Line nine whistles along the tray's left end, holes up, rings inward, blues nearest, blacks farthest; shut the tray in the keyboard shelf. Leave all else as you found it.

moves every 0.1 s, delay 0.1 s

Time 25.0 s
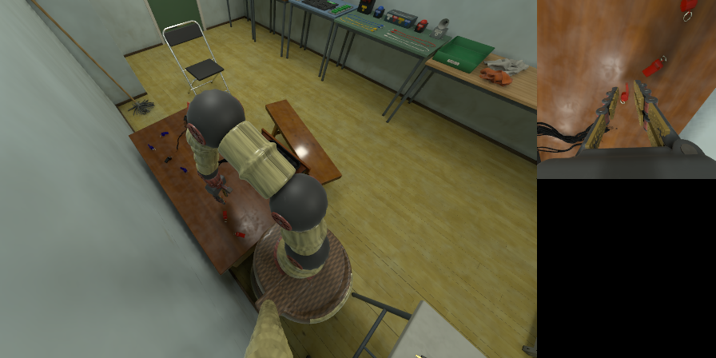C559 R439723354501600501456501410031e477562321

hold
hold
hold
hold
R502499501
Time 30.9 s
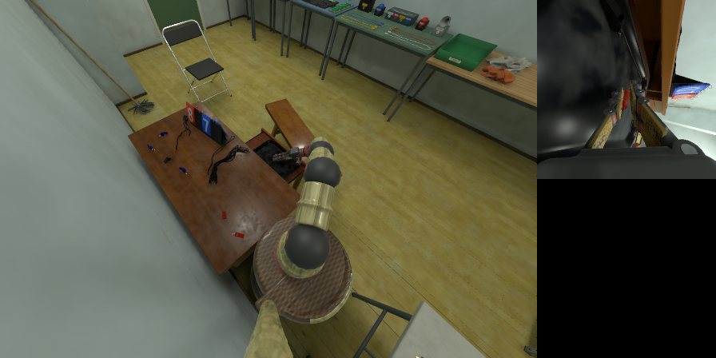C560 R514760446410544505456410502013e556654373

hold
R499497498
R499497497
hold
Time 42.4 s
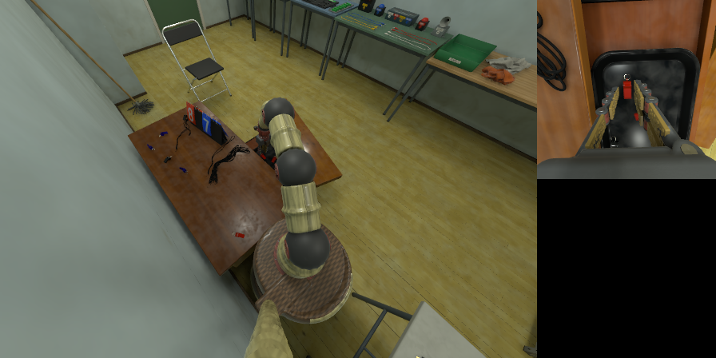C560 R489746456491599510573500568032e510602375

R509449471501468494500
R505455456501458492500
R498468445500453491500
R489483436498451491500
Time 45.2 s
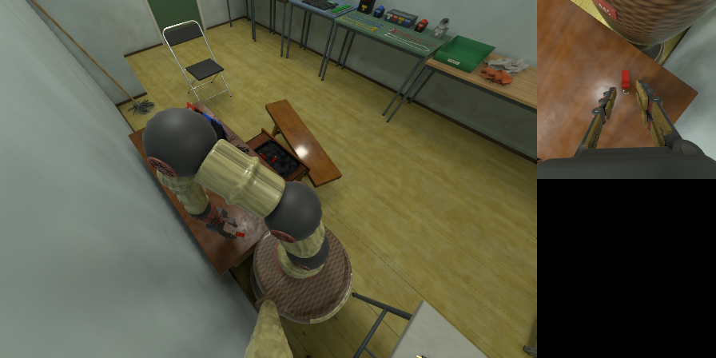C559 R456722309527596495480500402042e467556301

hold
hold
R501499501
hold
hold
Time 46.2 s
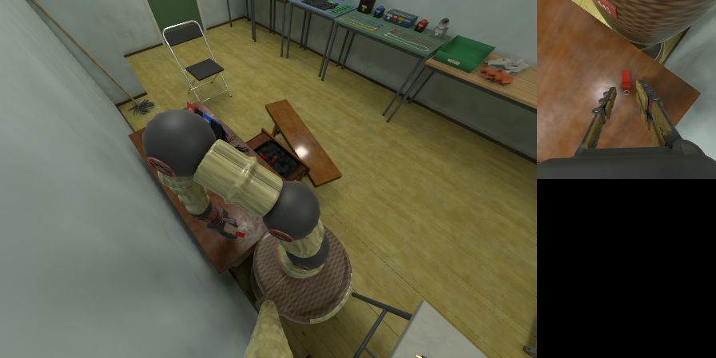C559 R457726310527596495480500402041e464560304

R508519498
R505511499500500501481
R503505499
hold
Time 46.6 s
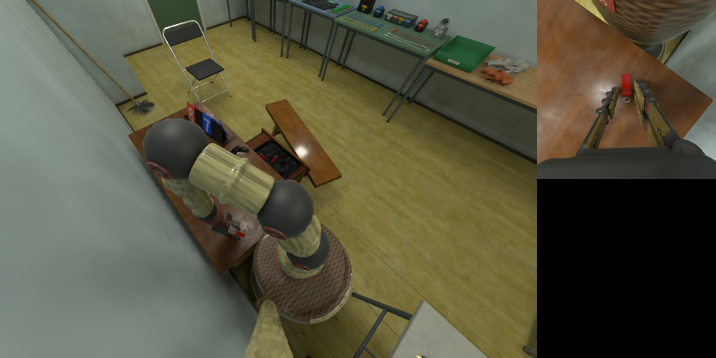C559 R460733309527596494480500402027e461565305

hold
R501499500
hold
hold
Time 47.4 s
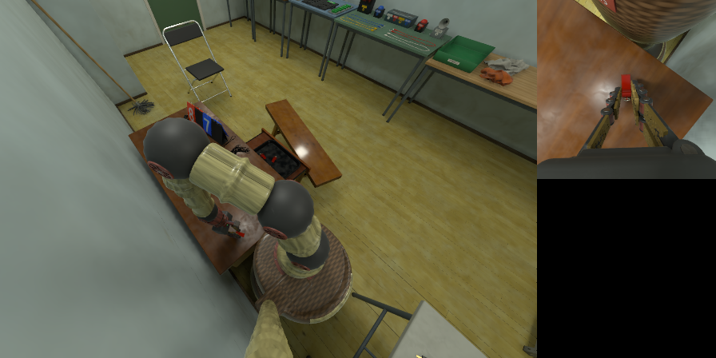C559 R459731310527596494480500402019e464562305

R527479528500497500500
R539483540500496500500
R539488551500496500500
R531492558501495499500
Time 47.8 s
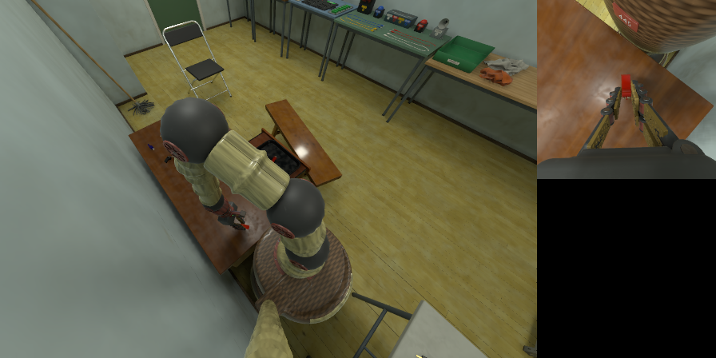C559 R468724320526596495483499401019e473556311

R520496564501495499500
R513498567502495499500
R510499570502495499500
R510499570502495499500
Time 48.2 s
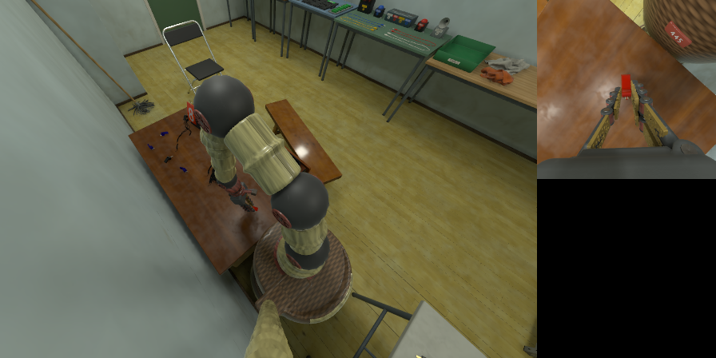C559 R477722348526596496490499401019e483557328

R511499570501495500500
R511499570501495500500
R510499571501495500500
R510499571502495499500
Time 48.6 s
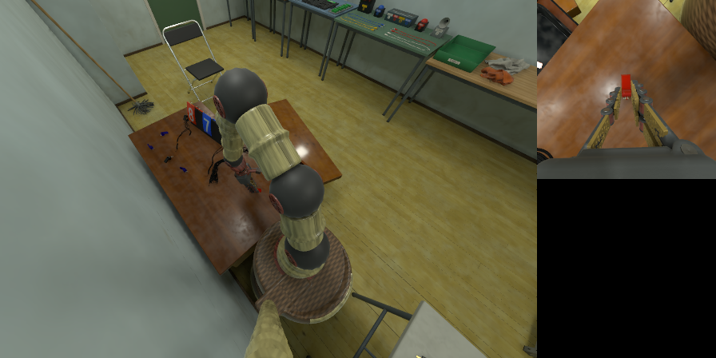C559 R481722375526596497496498400019e489562341

R510500571502495500500
R510499570501495500500
R510499570501495500500
R510499570501495500500
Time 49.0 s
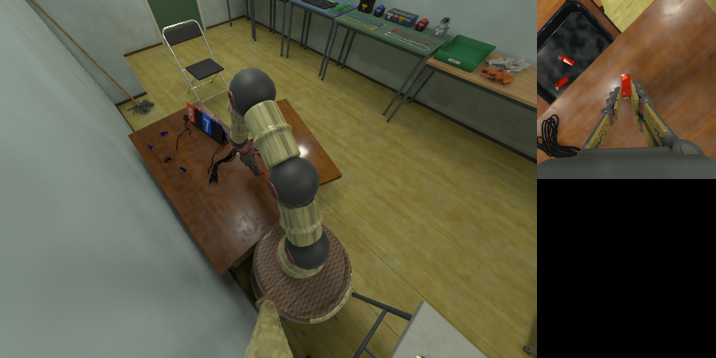C560 R485722403527596499503498400019e493570352

R509500571502495500500
R509500570502495500500
R509503568501495499500
R510508565501495499500
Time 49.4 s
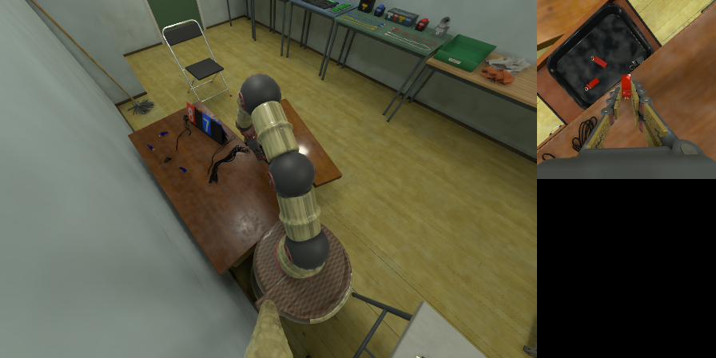C560 R489723431527596501509499400019e497581364

R510519560502495500500
R510529555502495500500
R510540548502495500500
R509545543502495500500
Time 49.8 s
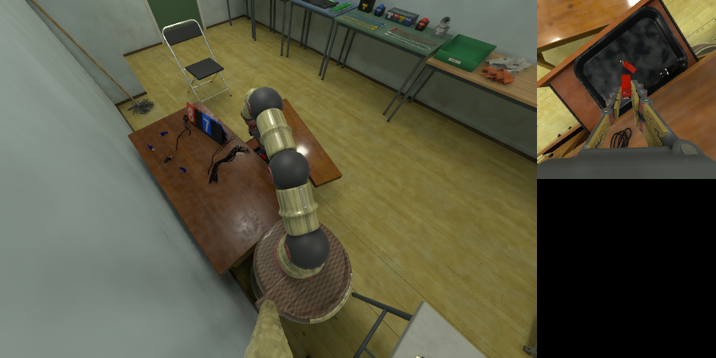C560 R493732455527596503515498401019e499602376

R509546533502496500500
R509541524502497500500
R509535513
R508529506
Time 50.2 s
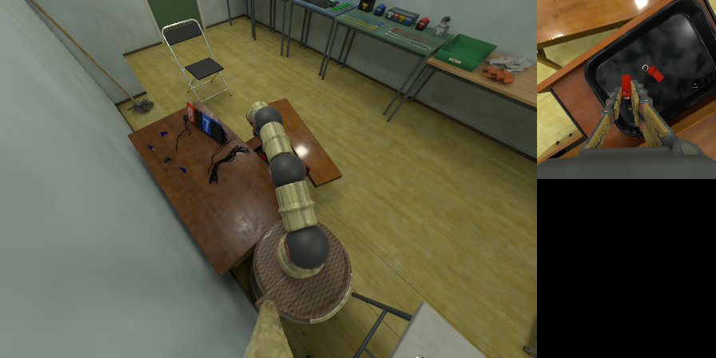C560 R497748466527596504520499402019e501619380

R508522502
R509516500
R508507500
R506502499
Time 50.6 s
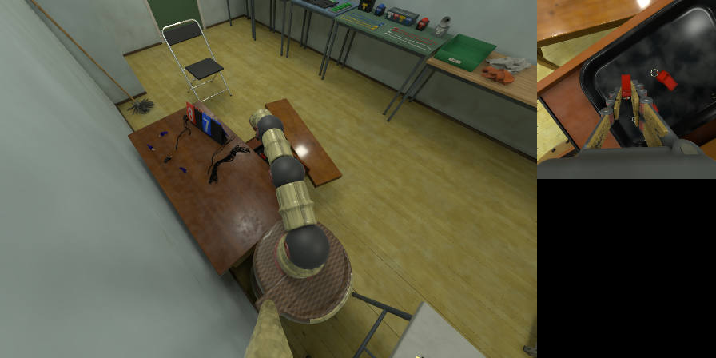C560 R501758469527596506520500402019e503629382

R503502498
R501499499500500500512
hold
hold
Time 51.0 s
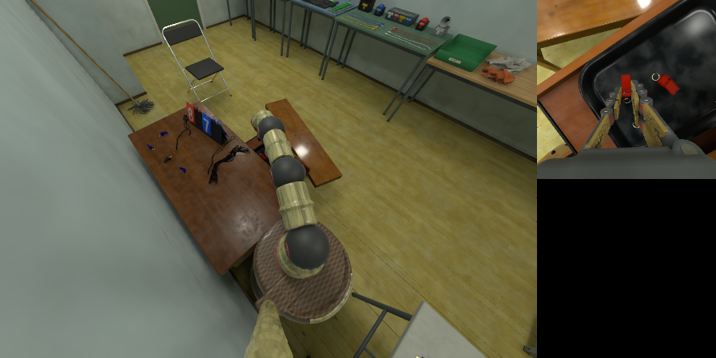C560 R502759469527596505520500402019e503630383

hold
hold
hold
hold
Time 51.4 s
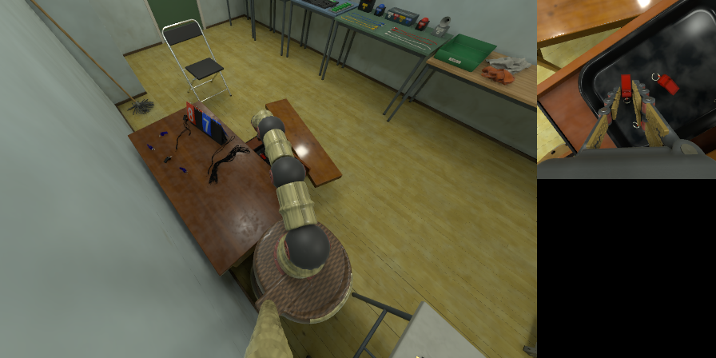C560 R502759469527596505520500402032e503630383

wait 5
R499497497
hold
hold
hold
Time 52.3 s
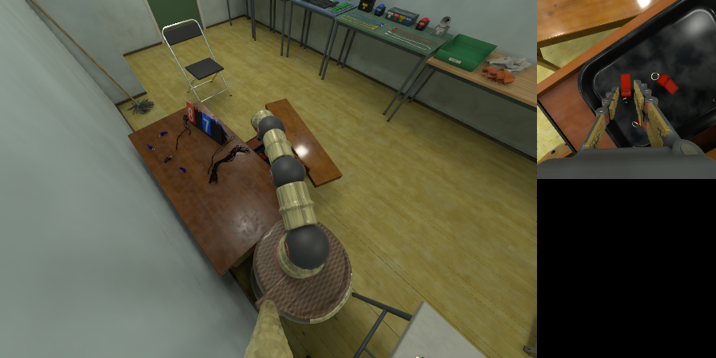C560 R502759469527596505520500402032e503629382

R500494499
R499490498
R497482498
R496476497
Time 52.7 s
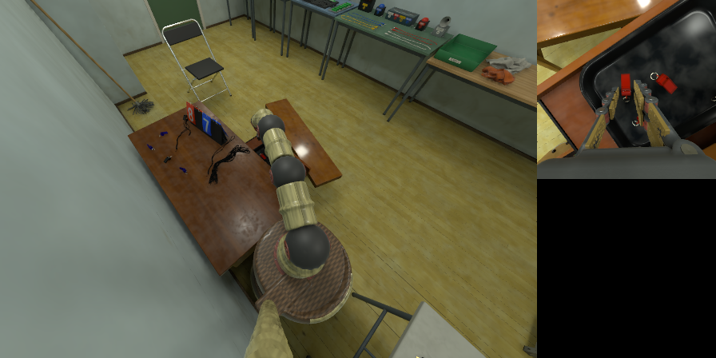C560 R501756469527596505520500402032e503626382

R496469498
R498467493500501500510
R503467477501506503500
R509469459502512506500
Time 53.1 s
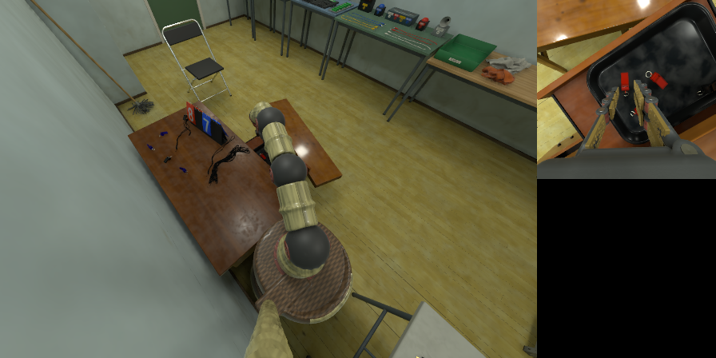C560 R501744465526597506518501402031e503613379

R513471443503517509500
R514471437502519510500
R515470435501519510500
R514468438501520510500
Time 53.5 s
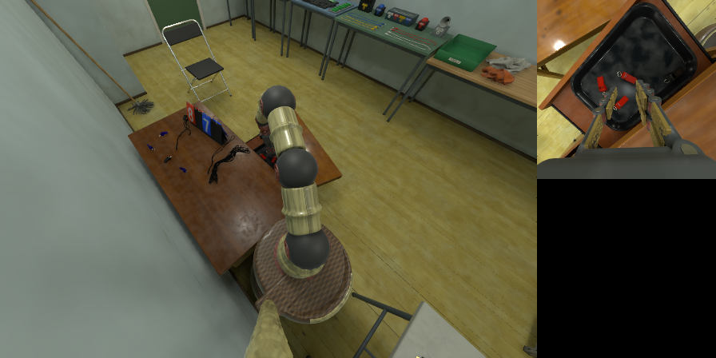C560 R506733443514599505493506400042e510586370

R513464441500520510500
R513460443499520510500
R512455447498520510500
R512451449498520510500
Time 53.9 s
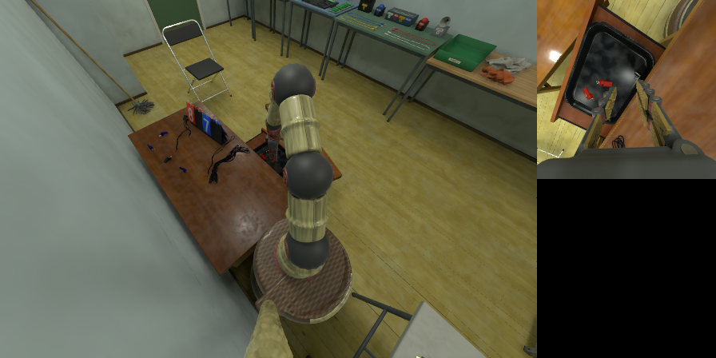C560 R511718421501600504466504406042e518565355

R511448452497520510500
R511446452496520510500
R510447455496519510500
R510450457496518509500
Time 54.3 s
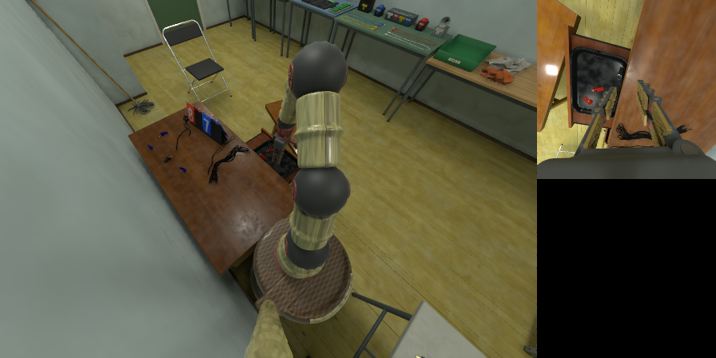C560 R515700404490599503444497417042e524551340

R508462467496514507500
R505474478497510505500
R502487489
hold
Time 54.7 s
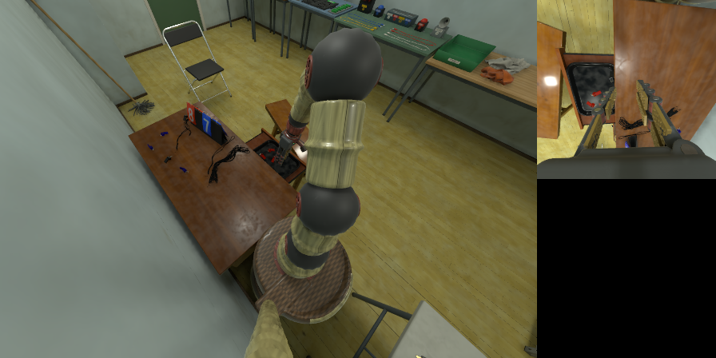C559 R517686393481598502431489428042e529540323

hold
R500498499499500500500
hold
hold
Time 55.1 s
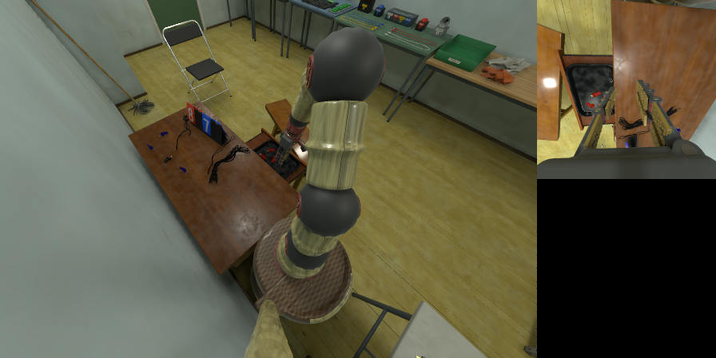C560 R518686392481598501431488429042e529540322

hold
B499497501
B499494502
B498490503
R501499499 B498487503
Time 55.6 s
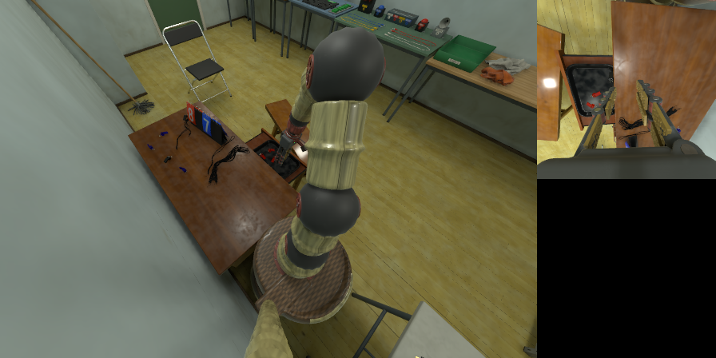C559 R518686393482598501431488429042e530539323

B497483504
B496479505
B495476506
B495473507
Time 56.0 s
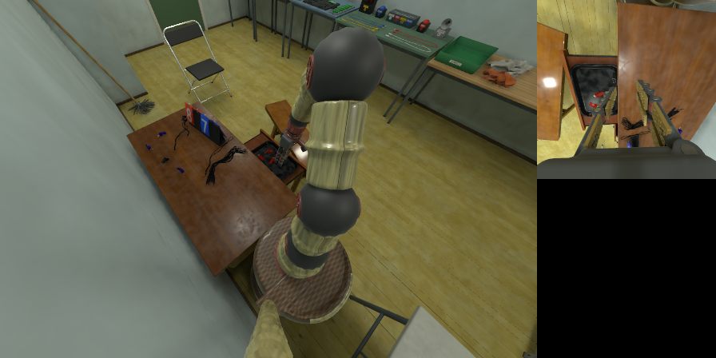C559 R518686393482598501431488429042e530539323

B494470508
B494466509
B493463509
B493460510
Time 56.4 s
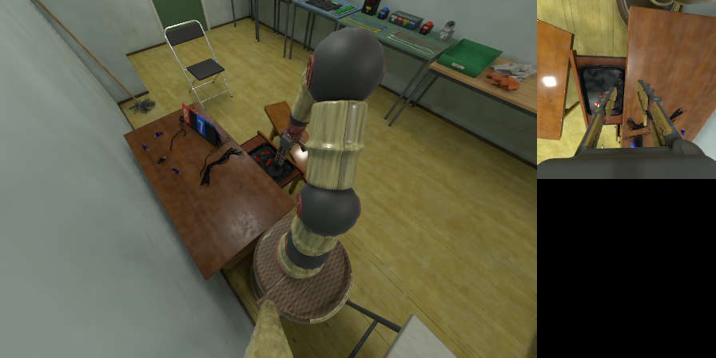C559 R518686393482598501431488429042e531539324

B492458511
B492455512
B491452512
B491449513
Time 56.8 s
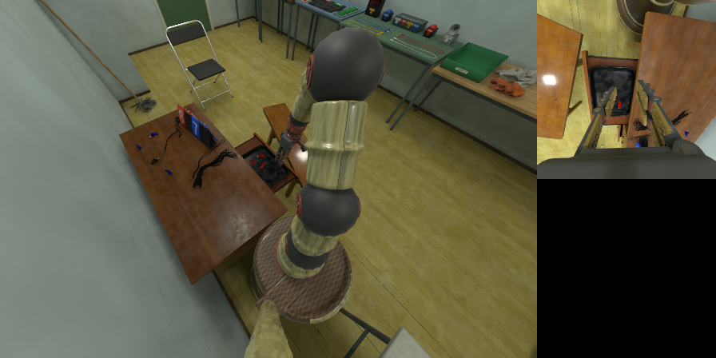C559 R518686393482598501431488429042e532539324

B490447514
B490445514
B489443515
B489441515
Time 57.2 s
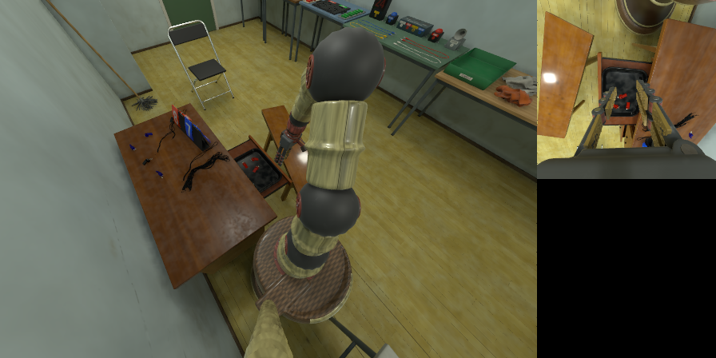C559 R518686393482598501431488429042e532540324

B489440516
B489438516
B489437516
B488435516
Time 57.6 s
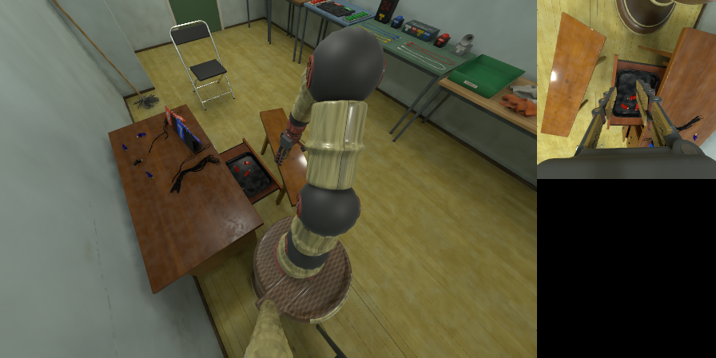C559 R518686393482598501431488429042e532540324

B488435517
B488434517
B489434517
B488433517
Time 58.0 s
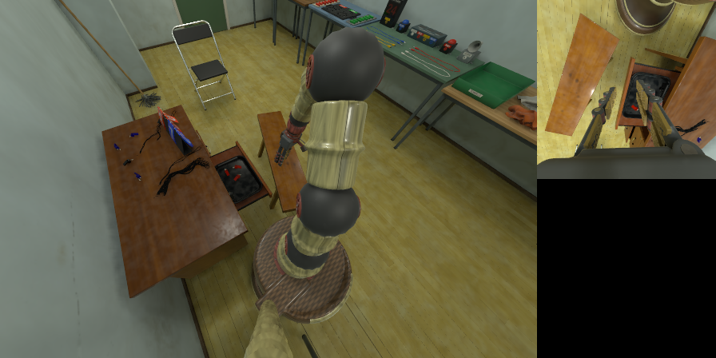C559 R518686393481598501431488429042e532540324

B488433518
B488433517
B488433517
B488434517
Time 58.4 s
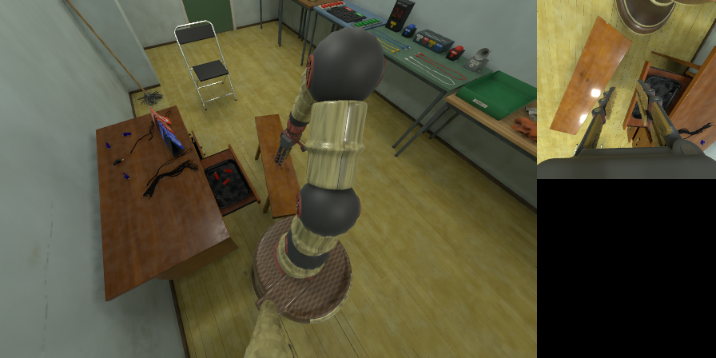C559 R518686393481598501431488429042e529540323

B488435517
B489436517
B489436516
B489437516
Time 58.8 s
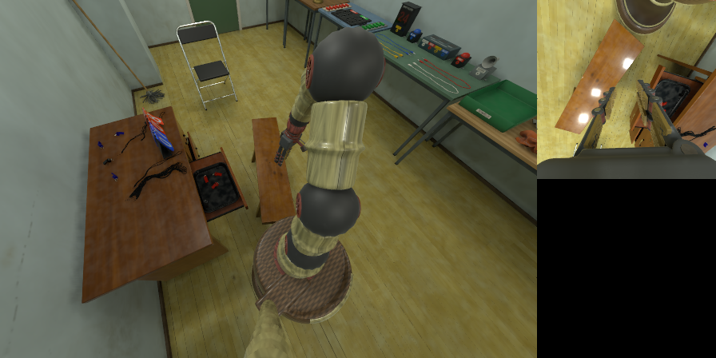C559 R517686393481598501431488429042e532540324

B489439516
B489441516
B489443515
B490444514
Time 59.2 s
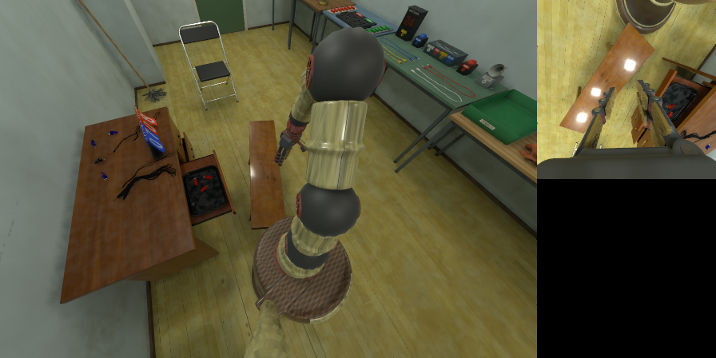C560 R517686392481598501431488429042e531540324

B490446513
B491449513
B491452513
B492454512
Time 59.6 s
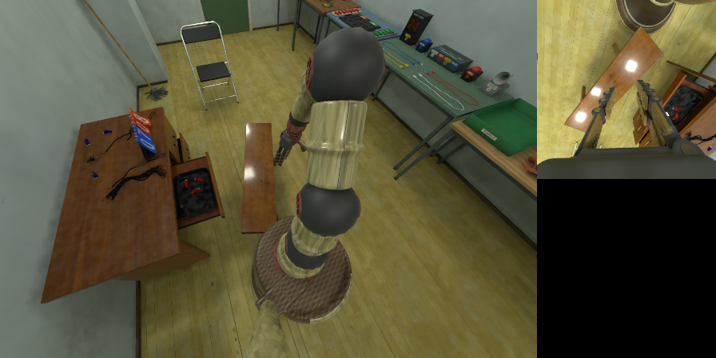C560 R517686392481598501431488429042e531540323

B492456511
B492459510
B493462510
B494466509
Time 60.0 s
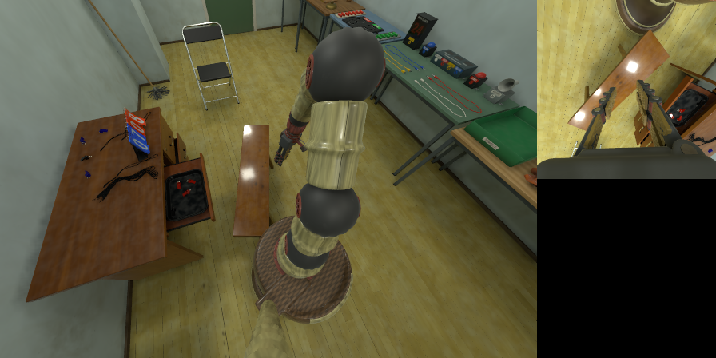C560 R517686392481598501431488429042e530540323

B494469508
B494472507
B495475507
B496478506
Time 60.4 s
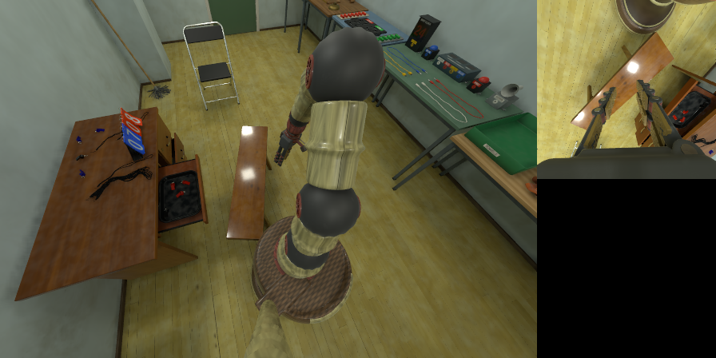C560 R517686392481598501431488429042e530540323

B497482505
B498486504
B498489503
B498493502
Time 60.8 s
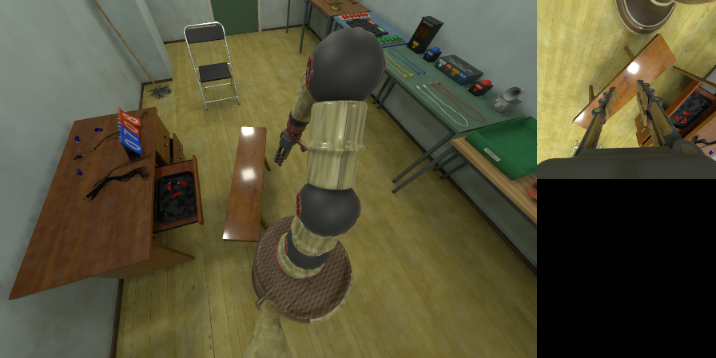C560 R517686392481598501431488429042e529540322

B499496501
B501497500
B502494501
B503489504
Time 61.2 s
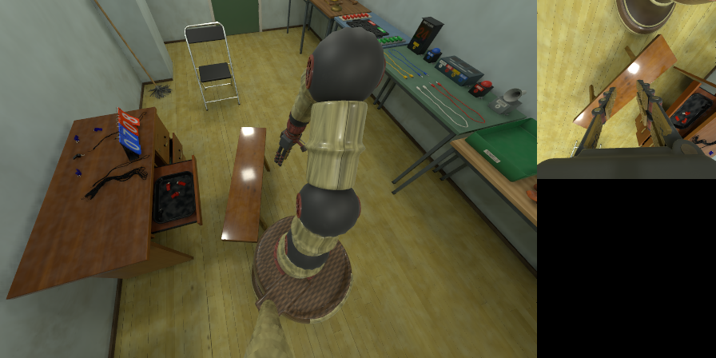C559 R517686392481598501431488429042e529539323

B505483506
B507476508
B508471509
B510465511
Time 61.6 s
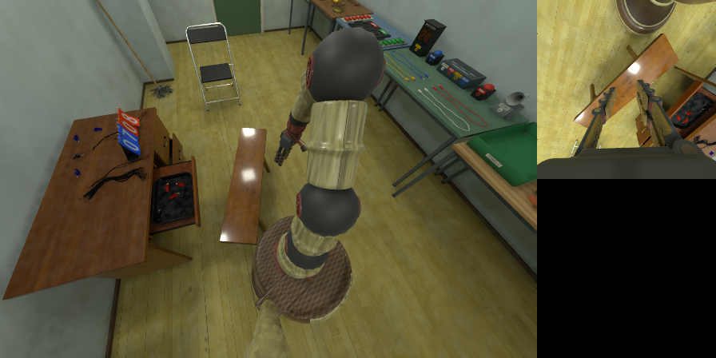C559 R518686393482598501431488429042e530540323

B512460512
B513455514
B514451516
B516446517
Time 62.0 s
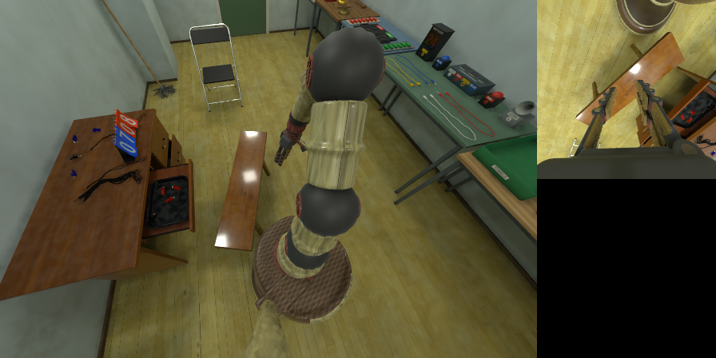C559 R518686393482598501431488429042e530540323

B518442518
B518438519
B519435521
B520432522
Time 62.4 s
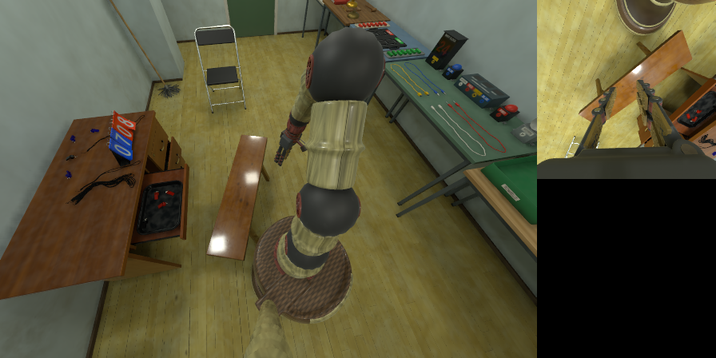C559 R518686393482598501431488429042e531540326

B522430523
B522427523
B522426524
B523424524
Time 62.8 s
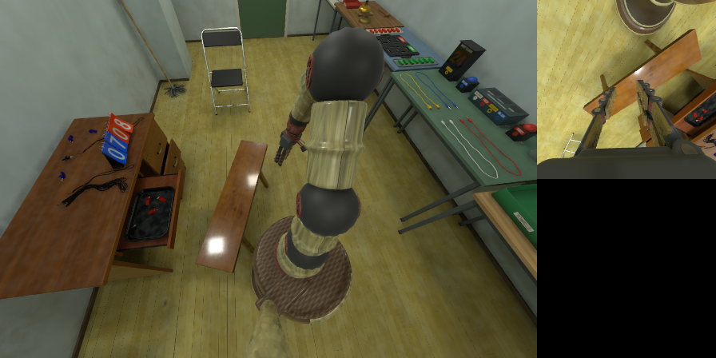C559 R518686393482598501431488429042e531540326

B523423524
B523423524
B523423525
B524424525
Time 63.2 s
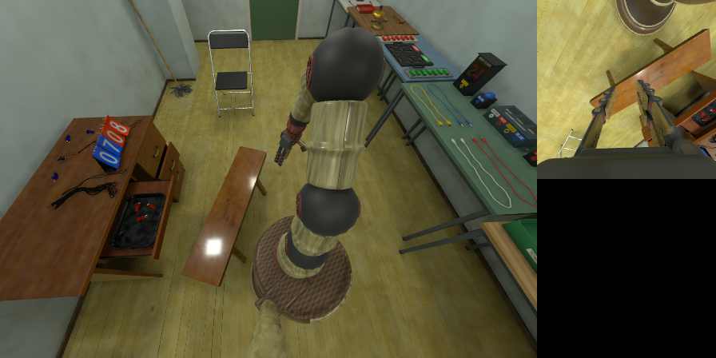C560 R517686393481598501431488429042e531540326

B523425524
B522426523
B521427523
B521430522
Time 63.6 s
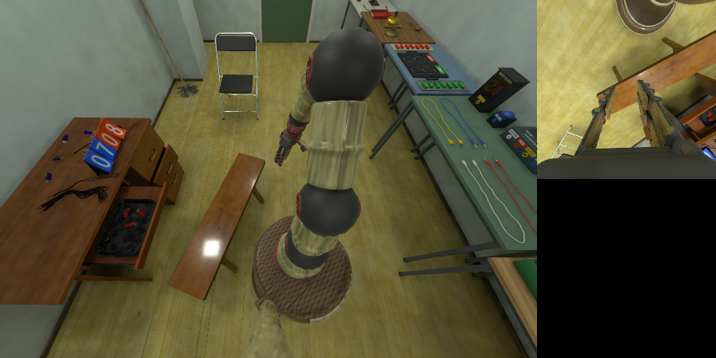C560 R517686392482598501431488429042e531540325

B520433521
B520436520
B518439520
B517444518
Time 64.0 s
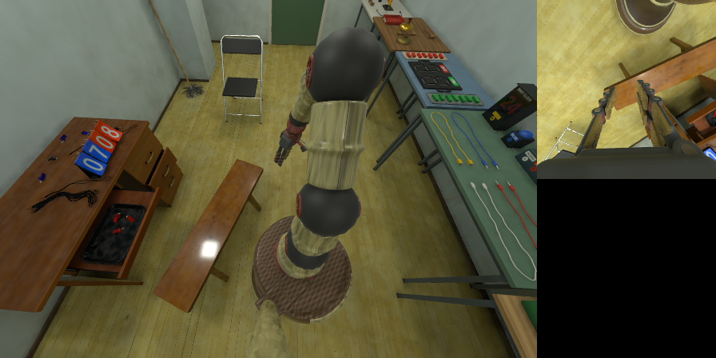C560 R517686392481598501431488429042e529540322

B515448517
R500498498 B514452515
B513456514
B511462512
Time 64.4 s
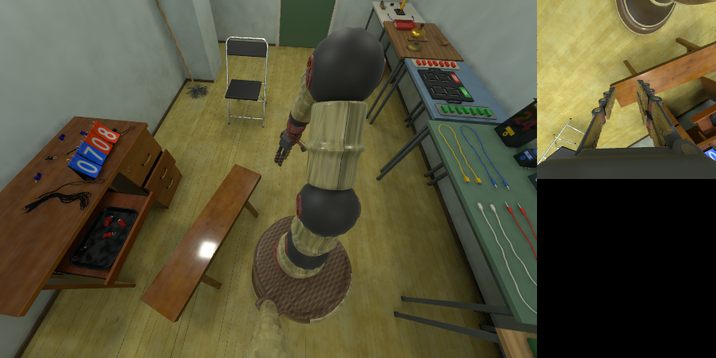C560 R517686392481598501431488429042e530539324

B510467510
B508473509
B506478507
B504484505
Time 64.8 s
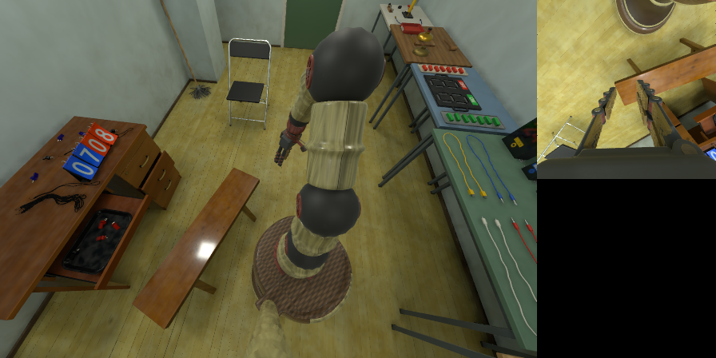C560 R517686392481598501431488429042e529539322

B503490503
hold
B502497501
B504493503
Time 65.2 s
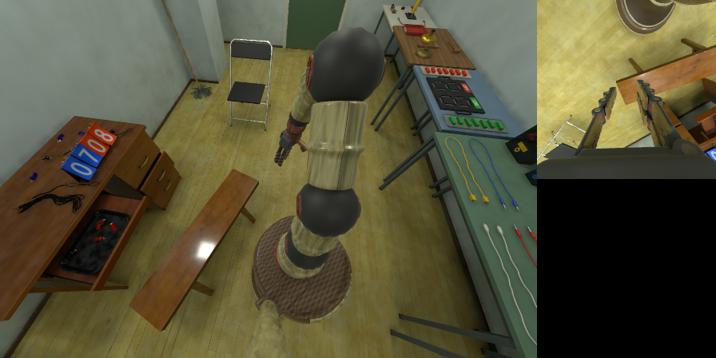C560 R517686392481598501431488429042e529539322

B508488505
B512483507
B515478508
B518472511
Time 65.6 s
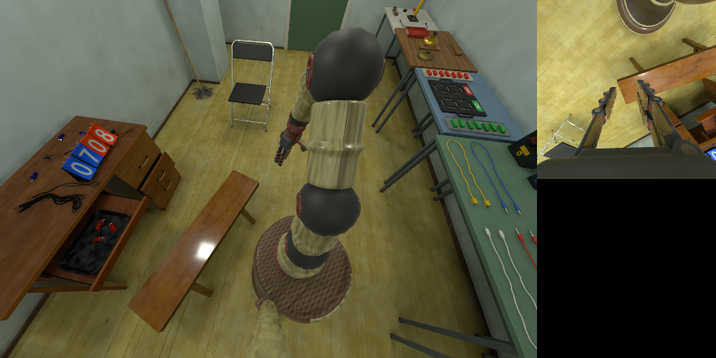C559 R518686393481598501431488429042e529540324

B522468513
B525463515
B528459516
B531455517
